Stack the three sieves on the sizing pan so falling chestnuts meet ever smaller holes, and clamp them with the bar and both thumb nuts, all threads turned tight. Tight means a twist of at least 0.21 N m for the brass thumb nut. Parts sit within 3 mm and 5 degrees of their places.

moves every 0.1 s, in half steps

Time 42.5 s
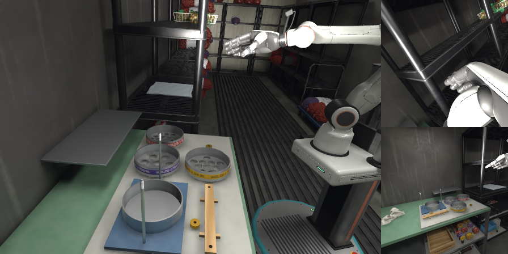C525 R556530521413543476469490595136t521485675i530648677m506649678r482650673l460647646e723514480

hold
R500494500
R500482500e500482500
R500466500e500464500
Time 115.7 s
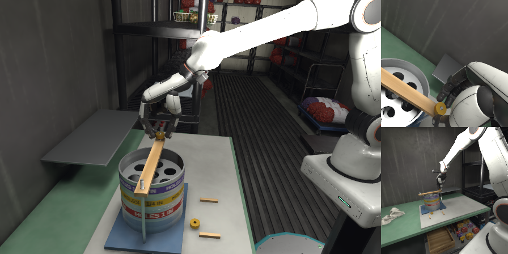C525 R483584411498600500400498506028t522539677i534589678m509586678r486560580l469559572e617492417

Rt499494500r500498509l501497507
Rr500499506l501499504
Rr500499504l501498507
Rr500500503l501499506
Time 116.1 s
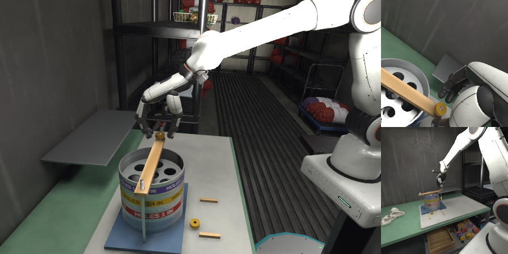C525 R483584411498600499400498506045t521533677i534599678m509599678r486557588l469557579e617492417

Rr500500503
Ri500501500r500500503
R502498501r500500503l500500501
R502494507500500506500r500500503
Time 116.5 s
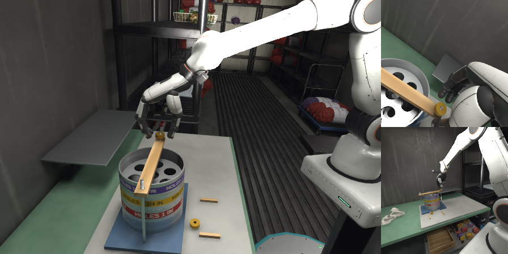C525 R483584411498600500400498506045t521532677i534599678m509599678r486557592l470556584e617492417

R501490511501500511500
R499488513501500511500
R496490510501500508500
R496496505
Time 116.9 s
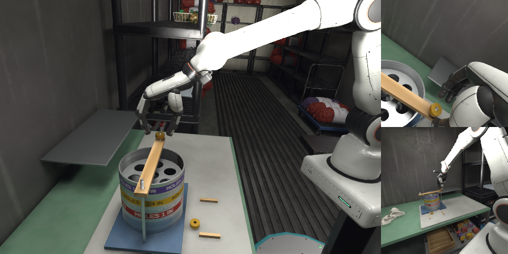C525 R482582413491600500401491506046t521532677i534600678m509599678r486557594l469556584e619490418

hold
hold
hold
R496498478
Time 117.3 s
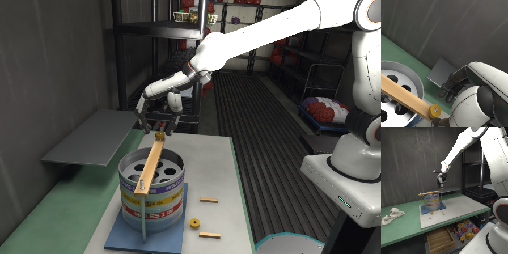C525 R482582413490600500401490506046t521532677i534600678m509599678r486557594l469556584e619490418

R486498458
R472498459
R460498476t502504499
R455498503t501505499
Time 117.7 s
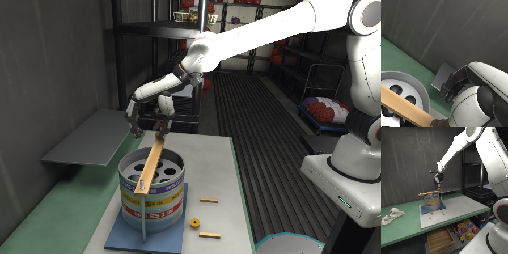C525 R475582405491600500401491506049t523530677i534600678m509599678r486557594l469556584e614493415

R459498528t499507499
R479498545t497506499
R502498552t494504499
R528498541t493499500
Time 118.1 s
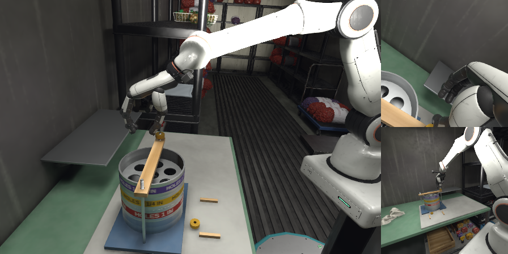C525 R471582414491600500401491506037t523541675i534600678m509600678r486557594l469556584e610495417

R547500522t495496500
R552500498t496491501
R545498478t500490501
R523502462t503490502
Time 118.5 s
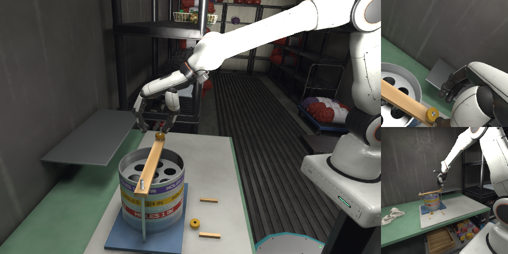C525 R480582413490599500401490506044t516535675i534600678m509599678r486557594l469556584e618491418

R501502453t504492502
R478502462t505497501
R463500476t506501500
R458500503t503504500
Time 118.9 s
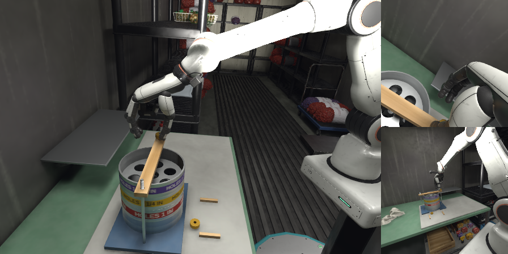C525 R475582405491600500401491506052t523526677i534600678m509599678r486557594l469556584e614493415

R461498527t501507500
R480498544t498507499
R503498551t494505499
R528498543t490501499
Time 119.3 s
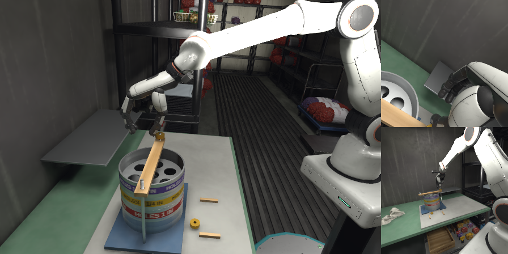C525 R471582413491600500401491506038t526540676i534600678m509600678r486557594l469556584e610495417

R547500525t492496500
R554502499t493491501
R545504478t497489502
R524504460t501490502
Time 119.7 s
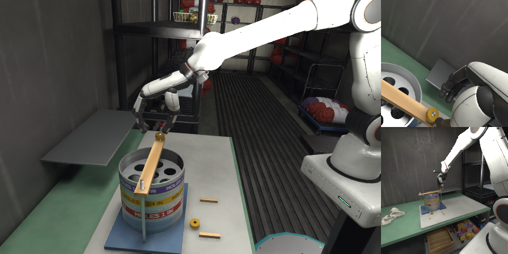C525 R480582413490599500401490506045t516533676i534600678m509599678r486557594l469556584e618491418

R503504454t503493502
R480500462t505498501
R463500476t506502501
R455498503t504505500
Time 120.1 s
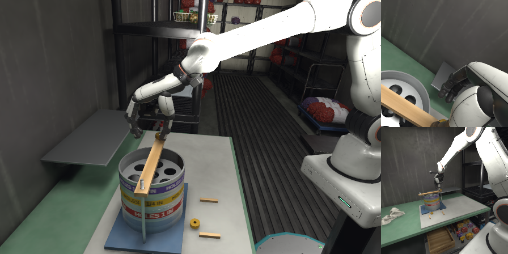C525 R475583405491600500401491506054t522525678i534600678m509600678r486557594l469556584e614493415

R461498527t502508499
R480498544t498510499
R503498551t493509498
R530498545t489503499
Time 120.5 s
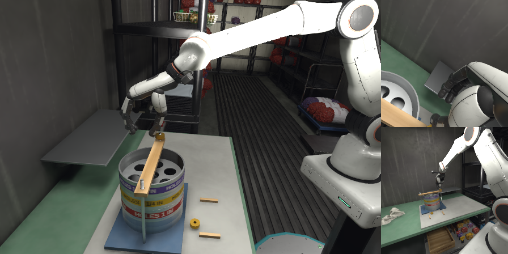C525 R471582413491600500401491506038t525540676i534600678m509600678r486557594l469556584e610496417

R549498526t491497500
R552500501t493491501
R545504478t496489502
R524504460t501490502
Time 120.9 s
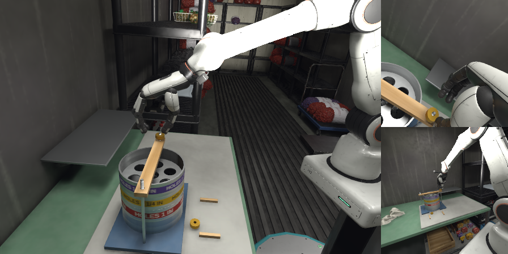C525 R480582413490599500401490506044t515534676i534600678m509599678r486557594l469556584e618491418

R504502453t503493501
R479500460t506497501
R462500477t507501500
R455500503t505506500
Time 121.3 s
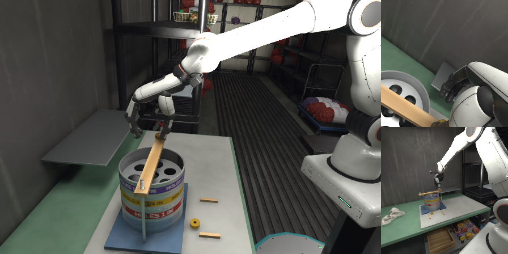C525 R475582406491600500401491506053t522525677i534600678m509600678r486557594l469556584e614493415

R461500527t502509499
R480500544t499509499
R502500552t494508499
R530500545t490503500
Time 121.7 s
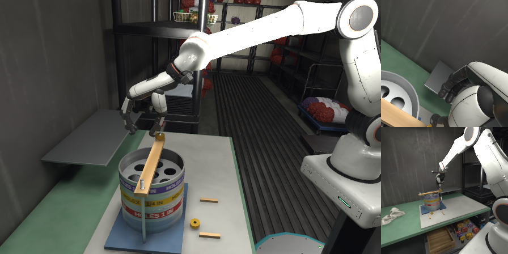C525 R471583413491600500401491506038t526540676i534600678m509600678r486557594l469556584e610496417

R549498526t491498500
R555500500t492492501
R551504484t496489502
R533502484t500489502
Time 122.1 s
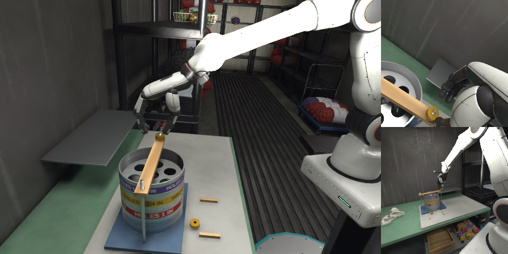C525 R481583413490599500401490506044t517534676i534600678m509600678r486557594l469556584e618491418

R514500493t502494501
Rt504499500
Rt503502500
R503498497t502502500
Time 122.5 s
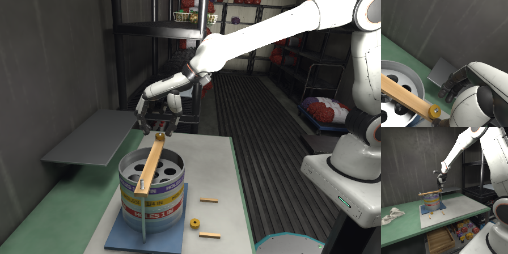C525 R481583413490600500401490506046t520532677i534600678m509600678r486557594l469556584e619490418

R497498479
R487500460
R472500462
R460500476t502504499
